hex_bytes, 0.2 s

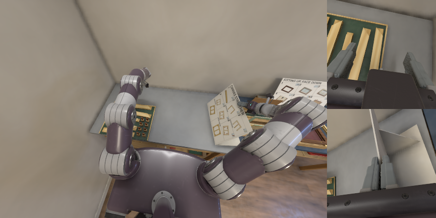R 541 615 456, -20 65 73, 90 42 -14, 7. L -282 634 630, -71 70 9, 14 1 99, 94. Base. Camera 899, 0 83 56, 100 0 0

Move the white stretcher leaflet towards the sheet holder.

7F08DD80C84980985CFEE800800800800800800000800800800
